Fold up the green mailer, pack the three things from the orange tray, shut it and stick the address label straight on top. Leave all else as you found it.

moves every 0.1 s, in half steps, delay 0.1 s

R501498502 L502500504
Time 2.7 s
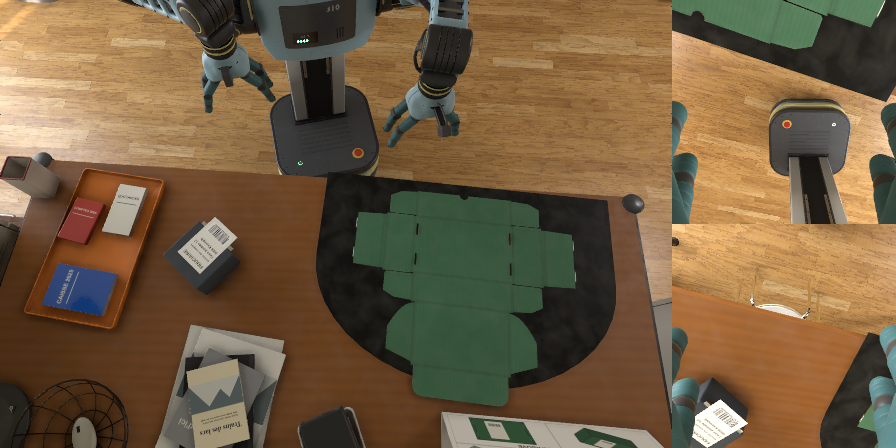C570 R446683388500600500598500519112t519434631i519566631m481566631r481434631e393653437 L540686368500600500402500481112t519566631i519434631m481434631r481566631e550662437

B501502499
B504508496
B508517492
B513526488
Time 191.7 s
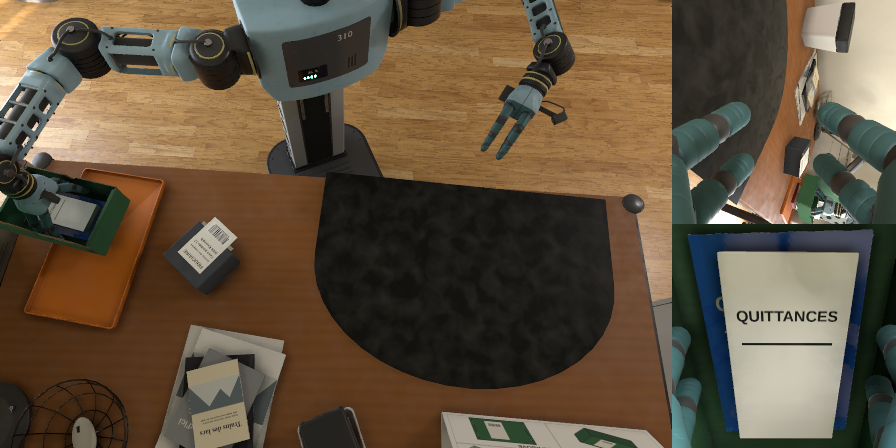C570 R336727341500600500526500597112t518435632i519564632m481564633r481436631e365675412 L581699364448538424479407469039t519528631i519472631m481472631r481528631e603684482

Ri500525486
R522476504i500526486m500525486r500481490e501504511
R553442511500498500500t501481489i500526485m500525486r500480489e502502521
R587420517i500527485m500526486
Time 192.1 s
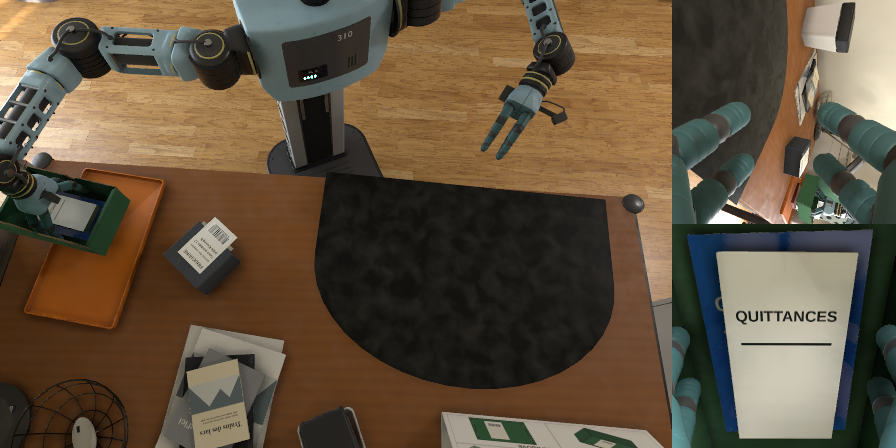C570 R337727341500600500526500597112t518435632i519564632m481564631r481435631e365675412 L581699364448538424479407469039t519528631i519472631m481472631r481528631e603684482

R609420521500496500500
R626440519500496500500i500527484r500479489e507474532
R635462515500494500500
R640480512t501479489i500527483m500526485r500478488
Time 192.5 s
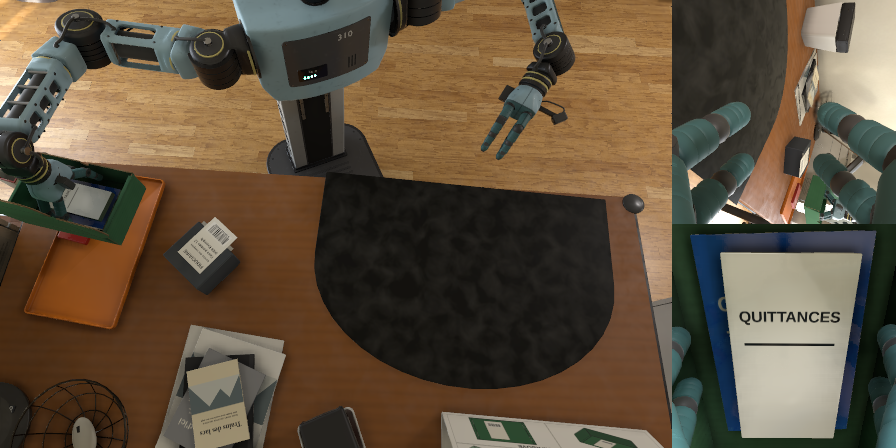C570 R353714343499600499524501597112t519436631i519565632m481565631r481436632e365673418 L581699364448538424479407469039t519528631i519472631m481472631r481528631e603684482

R643488513501496497500r500478488
R643492513501496497500t501479489i500528483r500477488e498500492
R645492512501494497500m500527484e495508476
R646492509501494497500t501478488i500528482m500527483
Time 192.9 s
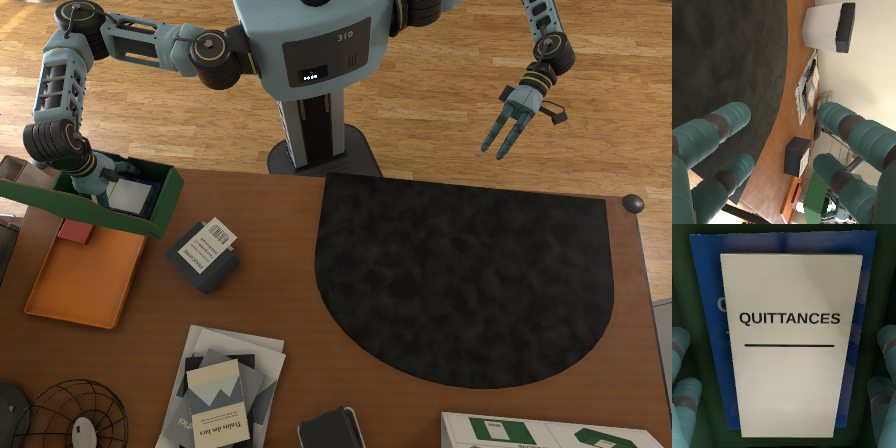C570 R377712345498600499521501598112t519436631i519564632m481564632r481436631e366671420 L581699364448538424479407469039t519528631i519472631m481472631r481528631e603684482

R644494506501494497500i500529482r500476487
R642496502m500528482
R642498497501496497500i500530482r500476486
R645500494501494497500t500478488m500529482r500476485
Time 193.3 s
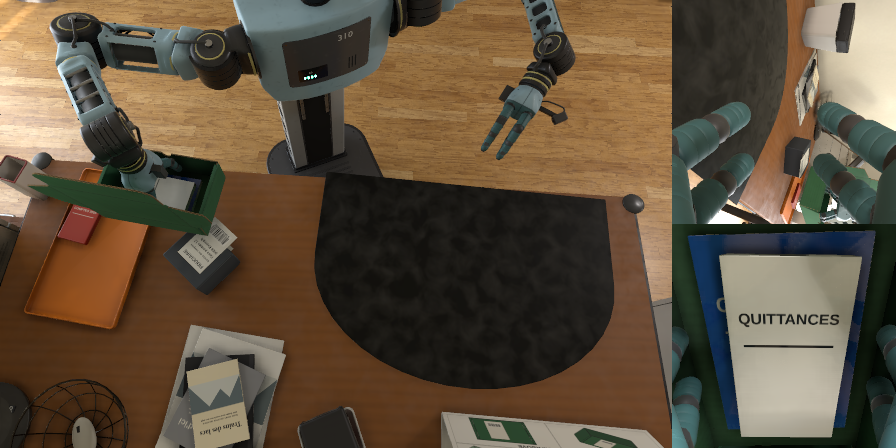C570 R399711346498600499519501598112t519435631i519564632m481564632r481435633e365671411 L581699364448538424479407469039t519528631i519472631m481472631r481528631e603684482

R645502489i500530481r500475484
R645502489501494497500i500531481
R644502488i500531480m500530482
R645502489501496497500t500477488i500532480e571536343 Le502500499
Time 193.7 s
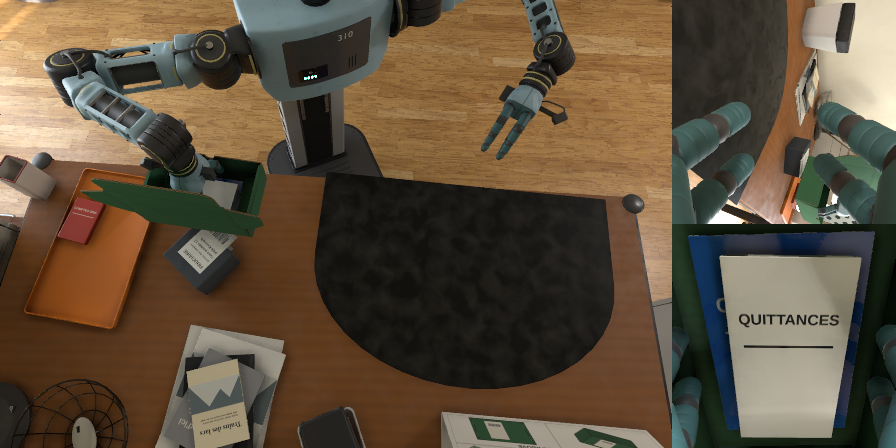C570 R423711344498600500516500599112t519435631i519564632m481564631r481435632e367674388 L581699364448538424479407469039t519528631i519472631m481472631r481528631e603684482

R644502488500496496500i500532479r500475485
R643504486499496498500i500532478m500530481r500474484
R642506484499496498500t500476485
R641514482499496498500m500531480e624514395
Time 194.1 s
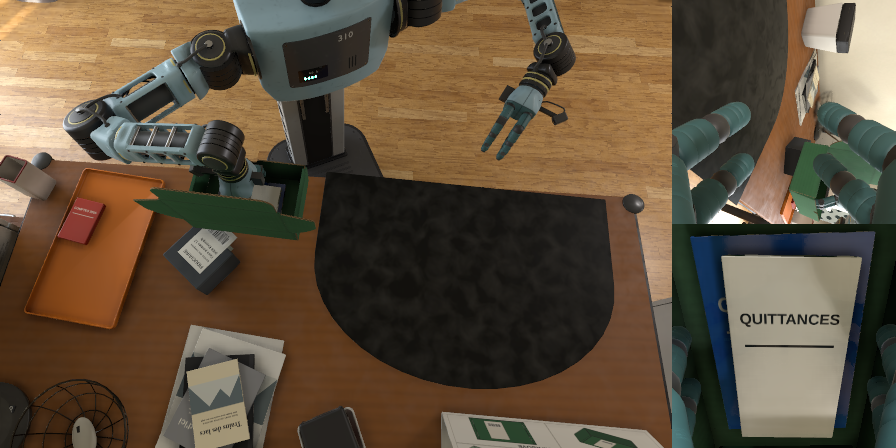C570 R447712342499600500514500599112t519436633i519564633m481564632r481436631e381679362 L581699364448538424479407469039t519528631i519472631m481472631r481528631e603684482

R641520478i500533478r500474485e622498413
R637526473t500476486i500533478e619490431
R635530470499498498500t500475486m500532479e621496443
R634534468i500534478r500473485e621502455
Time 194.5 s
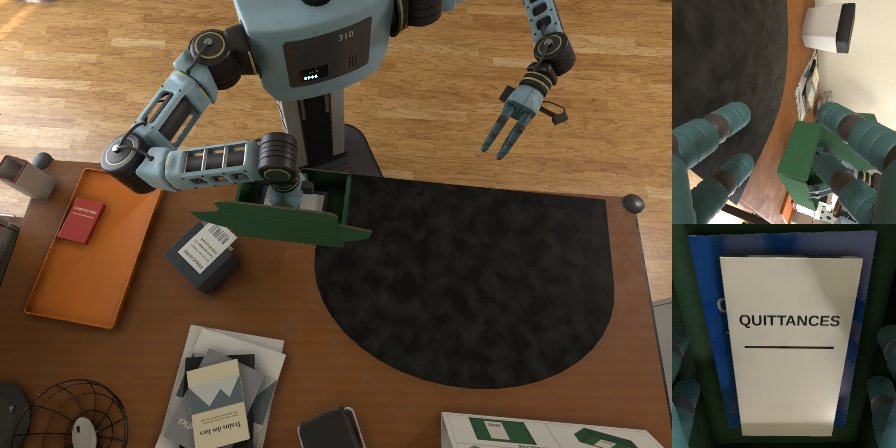C570 R474716337499600501512499599112t519435631i519564631m481564632r481435631e402680345 L581699364448538424479407469039t519528631i519472631m481472631r481528631e603684482

R634536468e626508465 Le501496502
R633536466496498497500t500475485i500534477r500473484
R633536466i500535476m500533478
R623538469t500474484
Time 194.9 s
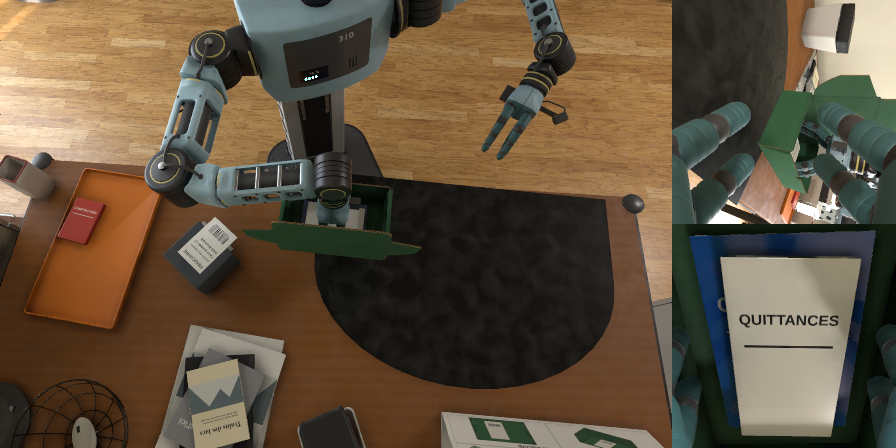C570 R497722331499600501511499599112t519435632i519564632m481564632r481435632e423681339 L581699364448538424479407469039t519528631i519472631m481472631r481528631e603684482

R612544473i500535475
R583550478i500535475m500533478r500471483
R551554485i500536474m500533477r500471482
R523548493t500473484
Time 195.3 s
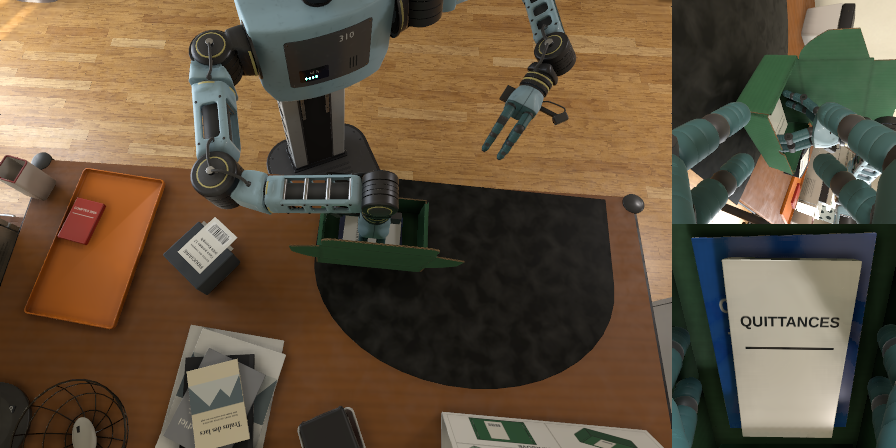C570 R517730326499600501511499599112t519436632i519564632m481565632r481436632e443683339 L582699364448538424479407469039t519528631i519472631m481472631r481528631e603684482

R508540498r500470481
R503524501t500473483i500535474m500534476r500470480
Ri500535475r500470480
Ri500535475m500535475r500470479
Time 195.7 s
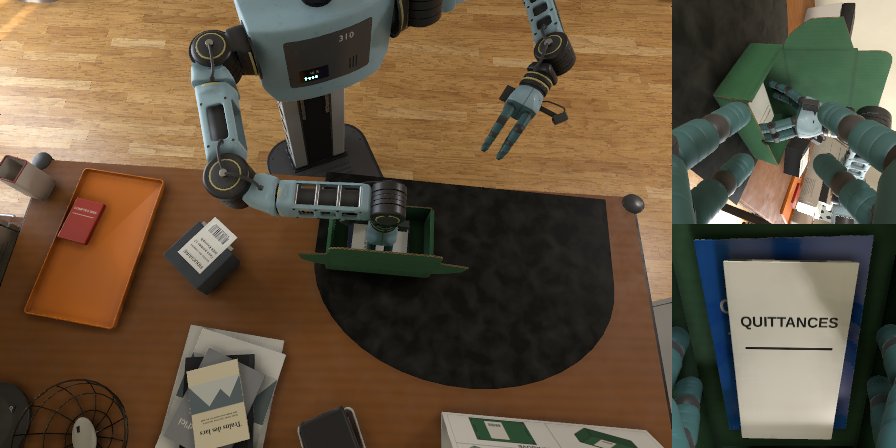C570 R520737325500600499511501599112t519435631i519564633m481564632r481435633e445686339 L581699364448538424479407469039t519528631i519472631m481472631r481528631e603684482

R498506501i500534475m500535475r500470479
Ri500534476m500535475
Rt500477488i500529481m500530480r500474482
Rt500506499i500497498m500499496r500504497
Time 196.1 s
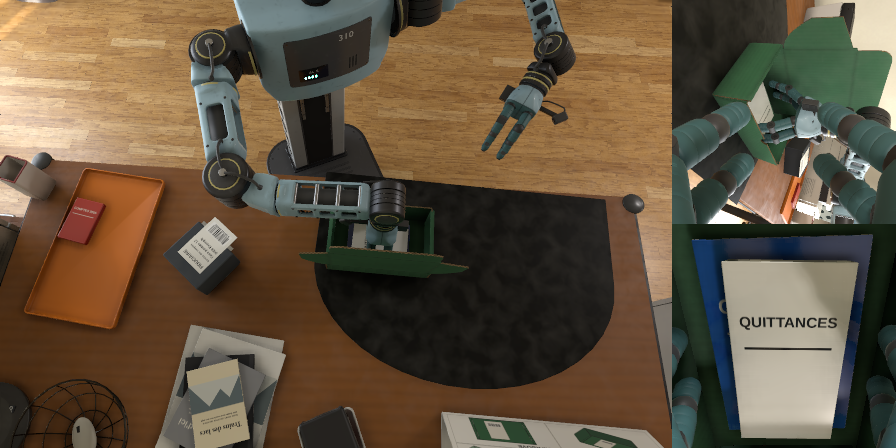C570 R520737325500600499511501599112t519435630i519564631m481564632r481435632e445686339 L581699364448538424479407469039t519528631i519472631m481472631r481528631e603684482

Rt500512500i500490499m500493498r500511500
Rt500513501i500493501m500489500r500509502
Rt500508501i500491501m500492501r500510502
Ri500495502
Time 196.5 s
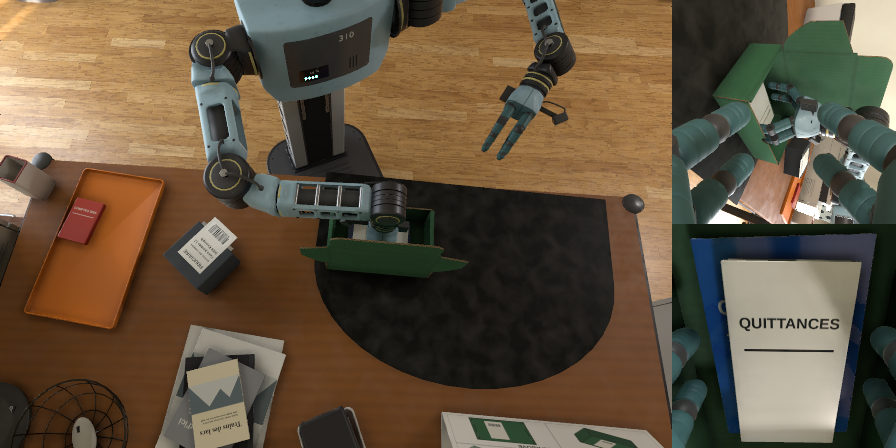C570 R521738325500600500511501599098t519444630i519558630m481559630r481442630e445687339 L581699364447538424479407469039t519528631i519472631m481472631r481528631e603684482

Rt500507501i500487502m500490502r500513502
R496476502t500501501i500497501m500497501r500502501
R498438501t500499500m500499500r500499500
R489408510t500498499i500503499
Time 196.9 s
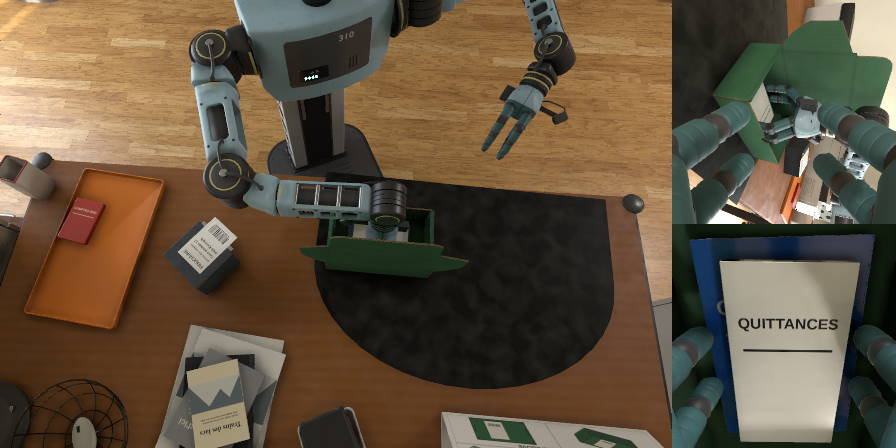C570 R521738325500600500511500599084t519450632i519550632m481551632r481451632e445686339 L581699364448538424479407469039t519528631i519472631m481472631r481528631e603684482

R480398526
R474422529
R481454521
hold
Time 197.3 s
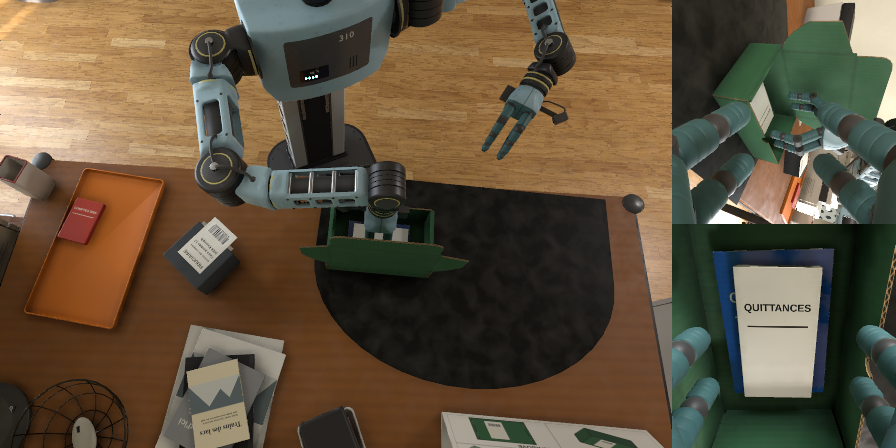C570 R518722328500600499511501599087t519448631i519552631m481552631r481448631e443680339 L581699364447538424479407469039t519528631i519472631m481472631r481528631e603684482

hold
hold
R488500504t500499500i500501500r500499500
R445498515t500487500i500513500m500512500r500487500
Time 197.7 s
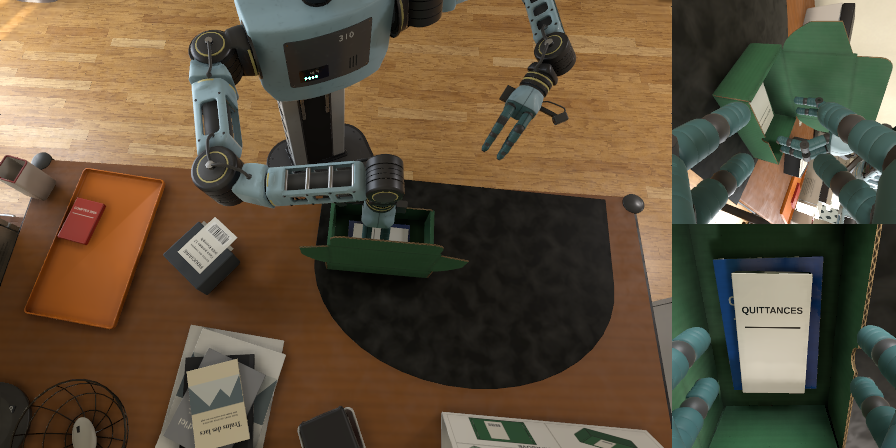C570 R517720329500600500511500599087t519448631i519552631m481552631r481448631e443679339 L581699364447538424479407469039t519528631i519472631m481472631r481528631e603684482

R392496526500502500500t500488501i500514500m500514500r500486500
R354496536500504500500t500490500
R338496539t500496500
R337496540503504501500
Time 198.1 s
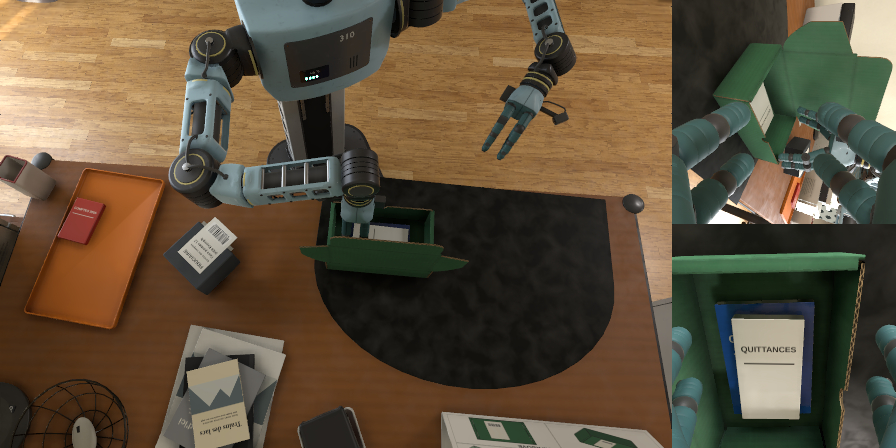C570 R504719332500600499512501599112t518436631i519564631m481565631r481435631e429680338 L581699364447538424479407469039t519528631i519472631m481472631r481528631e603684482

R338498539504504503500
R337498536504506503500
R336498529
R334498521501504502500
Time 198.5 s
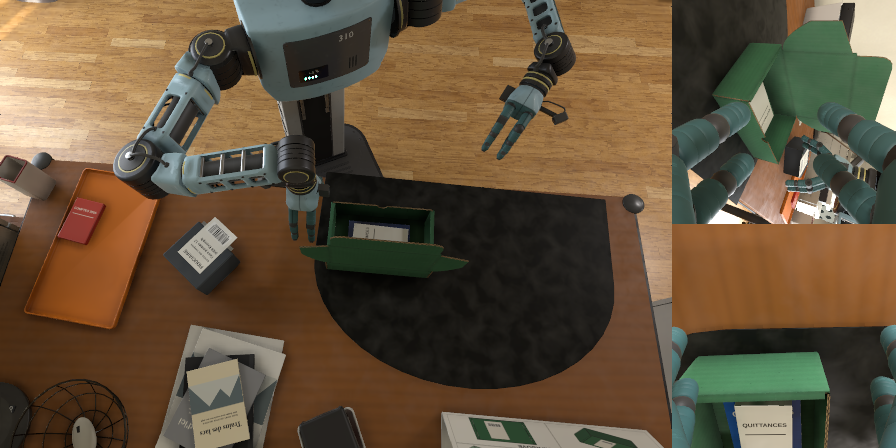C570 R476719338501600499514501599112t518434631i519566631m481566631r481434631e402681345 L581699364447537424479407469039t519528631i519472631m481472631r481528631e603684482

R334496517501504502500
R334496512
R333496511502504504500
R334498508502504504500
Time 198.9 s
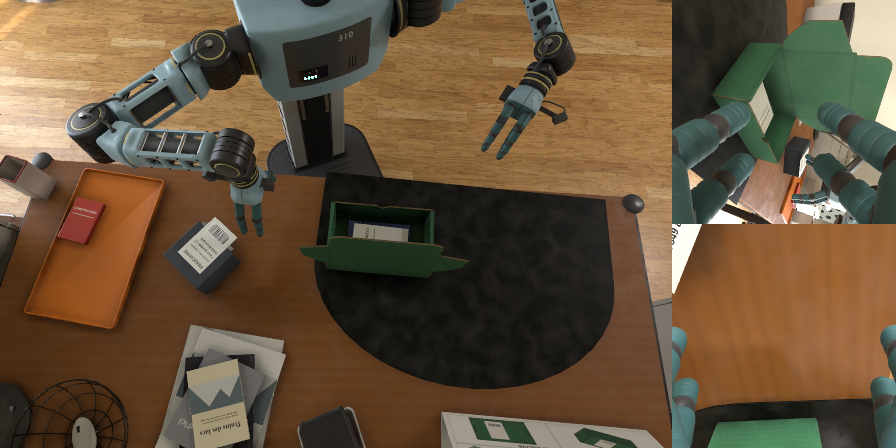C570 R448718341501600499517501599112t518434631i519566631m481566631r481434631e377679367 L581699364447538424479407469039t519528631i519472631m481472631r481528631e603684482

R334496508e442476664
R334496508501504502500e462486656
R334498508499506503500e480490642
R335504505e493494623
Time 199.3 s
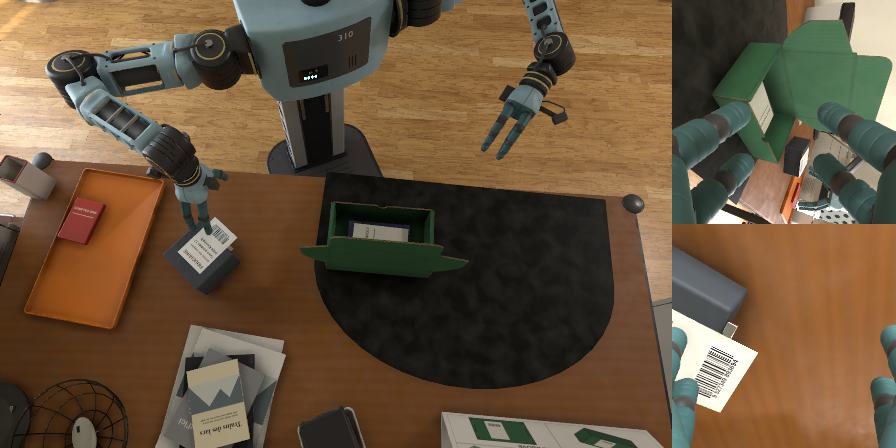C570 R420718342501600500518500598112t518434631i519566631m481566631r481434631e365675395 L581699364447538424479407469039t519528631i519472631m481472631r481528631e603684482

R334508504499504503500e501496600
R334514499501504502500e505496576
R333518497501504502500e506498555
R334522495499504503500e505500536
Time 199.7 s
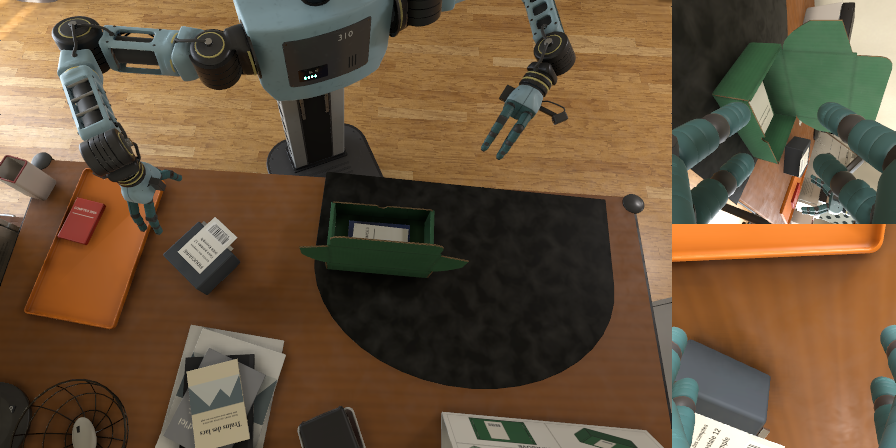C570 R392719343501600500521500598112t518434631i519566631m481566631r481434631e365674414 L581699364447538424479407469039t519528631i519472631m481472631r481528631e603684482

R334522495499504503500
R334522495
R335522496500504504500
R336524495500504504500e497502477
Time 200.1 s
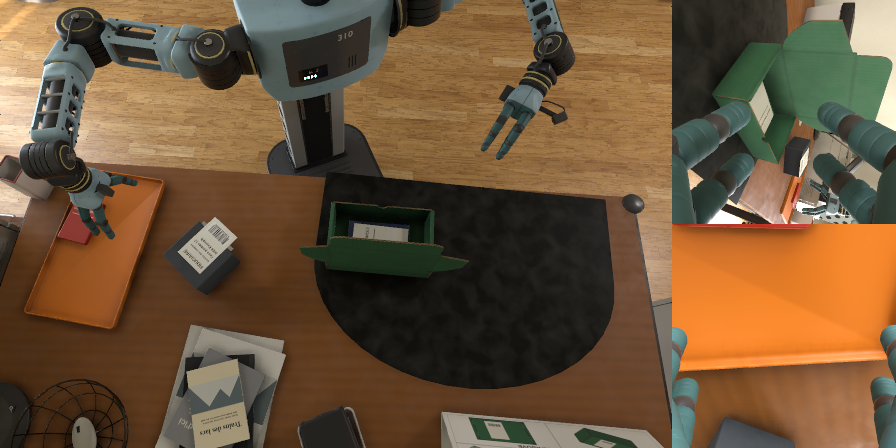C570 R364723342502600500523499597112t518434631i519566631m481566631r481434631e365674418 L581699364447538424479407469039t519528631i519472631m481472631r481528631e603684482

R343522496500504504500e496510466
R389516498e497510472
hold
R480502501
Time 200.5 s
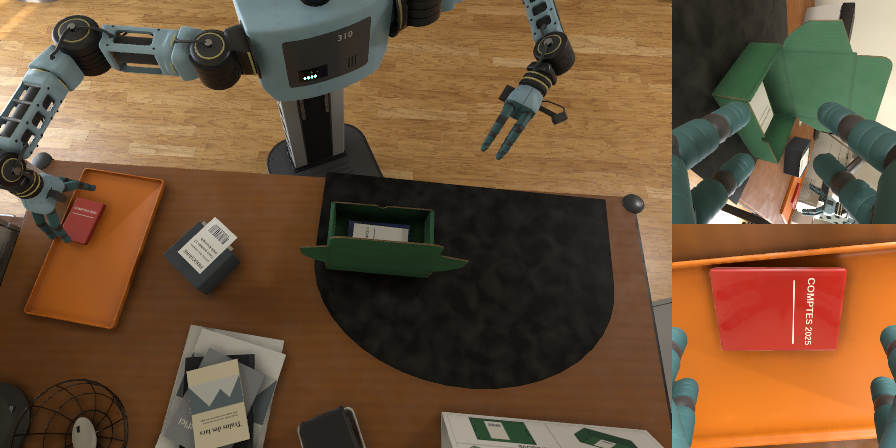C570 R339727341501600501525499597112t518434631i519566631m481566631r481434631e365674412 L581699364448538424479407469039t519528631i519472631m481472631r481528631e603684482

hold
hold
R503520501498502501500
R504542503
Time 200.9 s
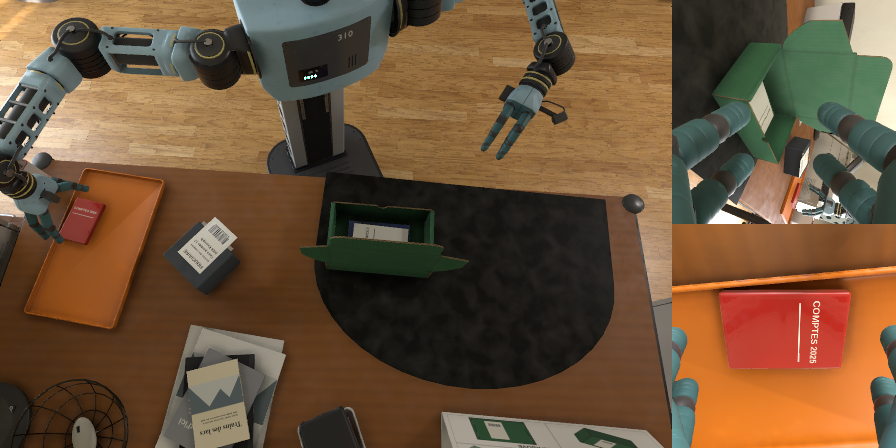C570 R336727341500600500525500597112t518434631i519566631m481566631r481434631e365675411 L581699364448538424479407469039t519528631i519472631m481472631r481528631e603684482

R505558506
R505560506
R504554504
R502544504
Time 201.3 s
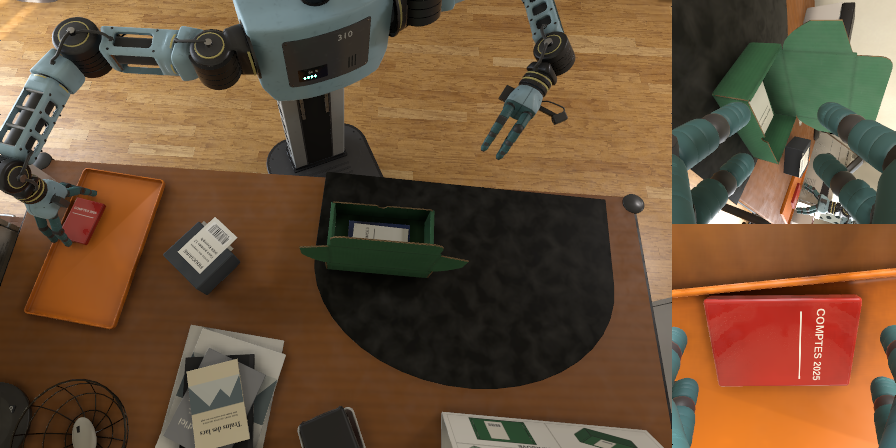C570 R337734341500600500526500597112t518434631i519566631m481566631r481434631e365675412 L581699364448538424479407469039t519528631i519472631m481472631r481528631e603684482

R501528502
hold
hold
hold
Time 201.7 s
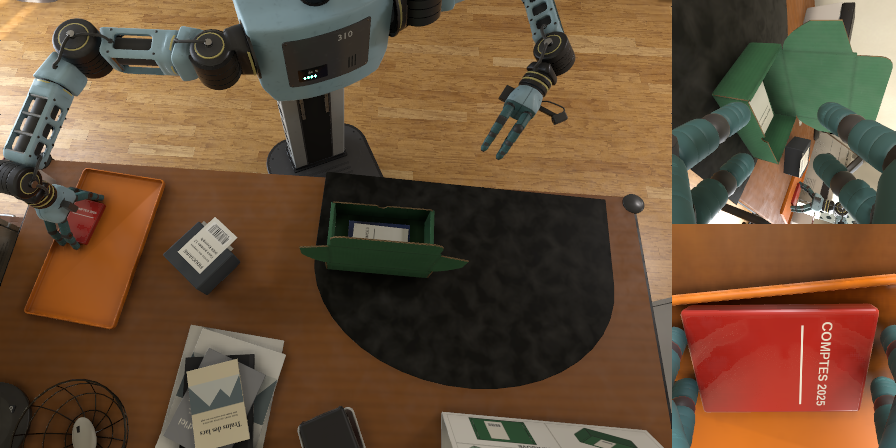C570 R337742341500600500526500597112t518434631i519566631m481566631r481434631e365676412 L581699364448538424479407469039t519528631i519472631m481472631r481528631e603684482

hold
hold
hold
R503498501
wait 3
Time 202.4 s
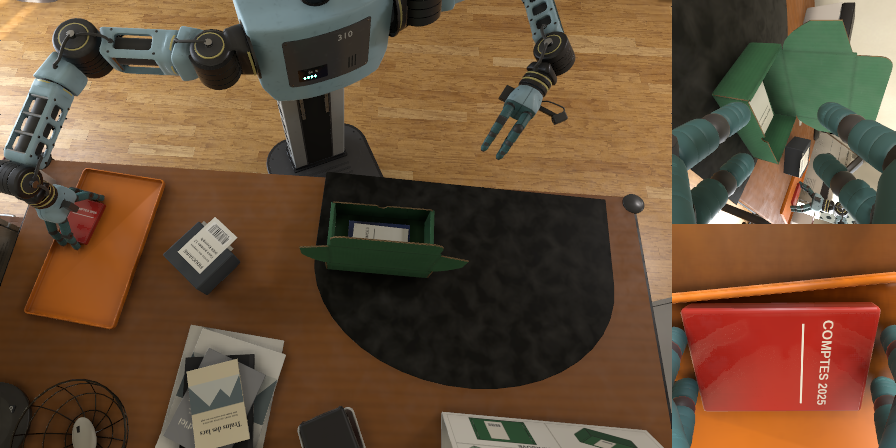C570 R337741341500600500526500597112t518434631i519566631m481566631r481434631e365676412 L581699364448538424479407469039t519528631i519472631m481472631r481528631e603684482

Rt500505500i500495500m500495500r500505500
hold
Rt500504500i500495500
Rt500501500i500499500m500499500r500501500
Rt500506502i500491503m500491503r500508503
Rt500511503i500482504m500482504r500517504
Rt500515503i500476504m500477504r500523504
Ri500477504m500478504r500522504
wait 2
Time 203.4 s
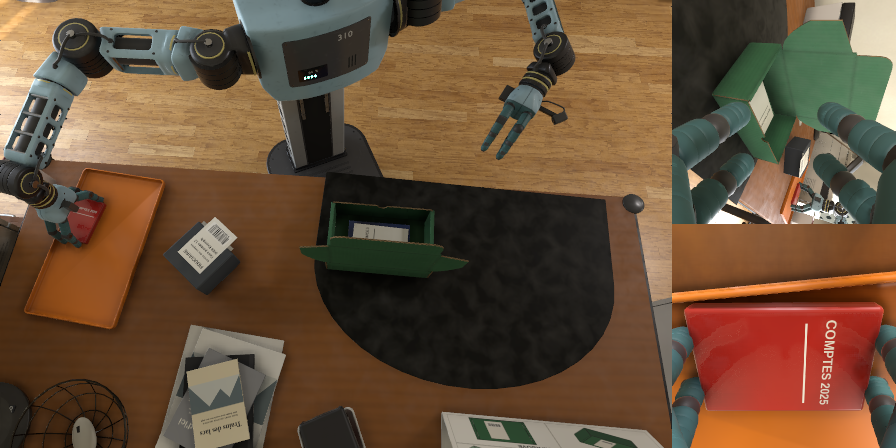C570 R337741341500600500526500597105t518439631i519561631m481561632r481439632e365676412 L581699364448538424479407469039t519528631i519472631m481472631r481528631e603684482

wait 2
R501496502
R501486502
R504470503
R524444508500506500500e502494517
R547424514500510500500e504494529
R573412517500516500500e506492538
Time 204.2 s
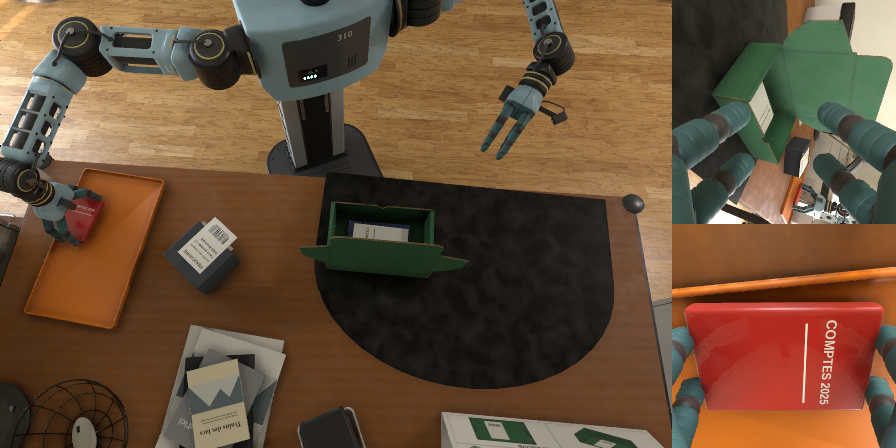C570 R338737342500600500527500596105t518439631i519561631m481561632r481439632e365675413 L581699364448538424479407469039t519528631i519472631m481472631r481528631e603684482

R592414518500520500500e506492533
R611432516502522499500
R623452512501524497500
R632468507501526497500
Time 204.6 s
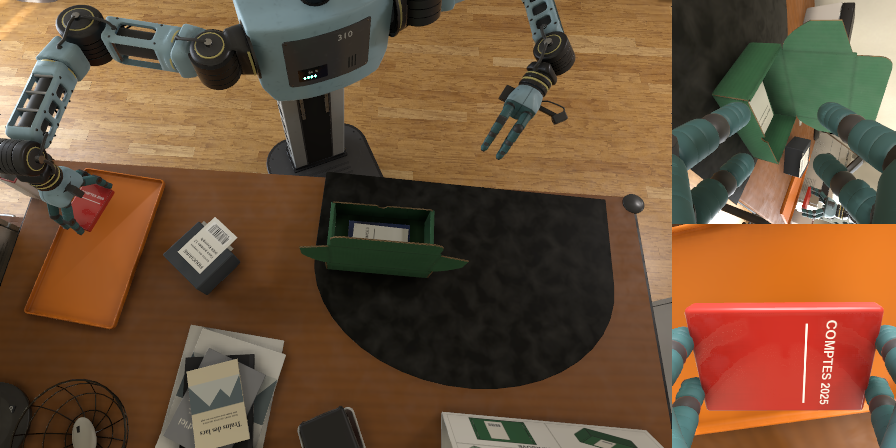C570 R350725344499600499536501593105t518439632i519561631m481561632r481439632e366673420 L581699364448538424479407469039t519528631i519472631m481472631r481528631e603684482

R635478506501526497500e500498500
R636484503501526497500e497502486
R636486503501526497500e495502473
R637488500501524497500e494500461
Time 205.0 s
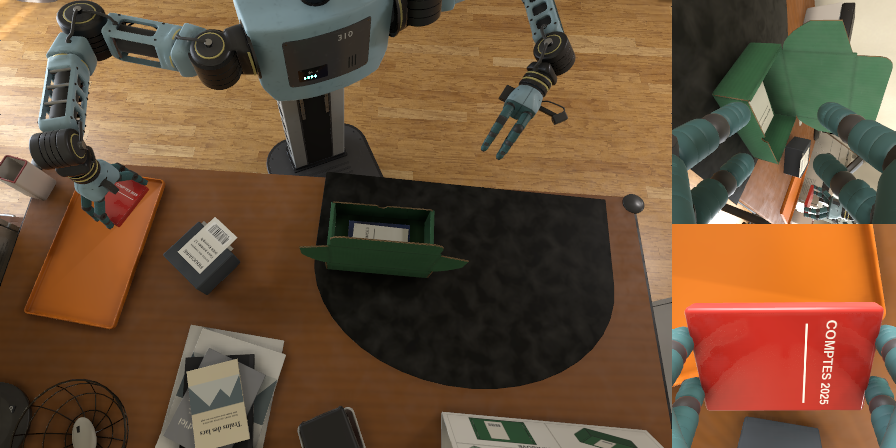C570 R372719345499600500549501587105t518439632i519561631m481561632r481439632e366672421 L581699364448538424479407469039t519528631i519472631m481472631r481528631e603684482

R637490500501524497500e493498447
R637494496501524497500e492500432
R636496494501524497500e496506412
R637500491501524497500
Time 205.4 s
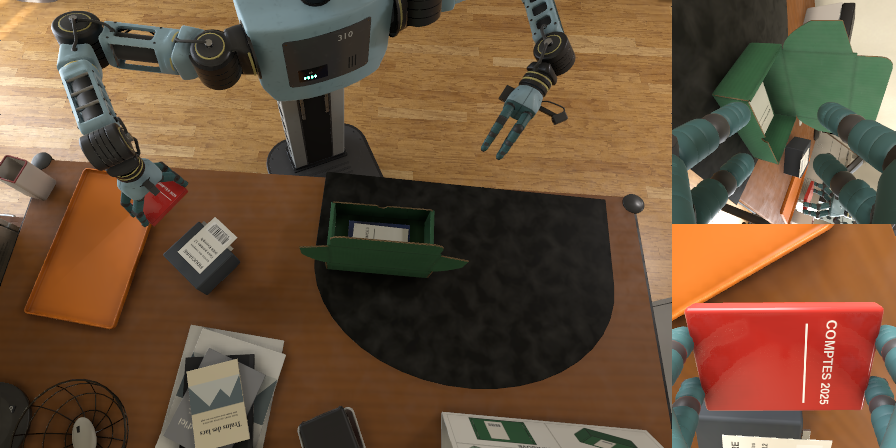C570 R398717345499600500563501578105t518440632i519561631m481561632r481439632e365672413 L581699364448538424479407469039t519528631i519472631m481472631r481528631e603684482

R637502491499522498500
R637502491499522498500
R637502491499522498500
R637500491501524497500
